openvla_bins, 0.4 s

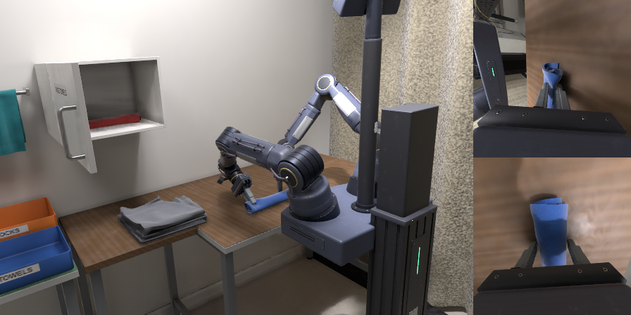R 222 169 1651, 4 95 31, 58 23 -78, 62. L 68 195 1568, 49 76 -42, -33 61 72, 14. Base. Camera 665, -6 -96 -28

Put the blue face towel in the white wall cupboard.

128 126 128 128 128 128 133 128 128 128 128 128 128 25 128 128 128
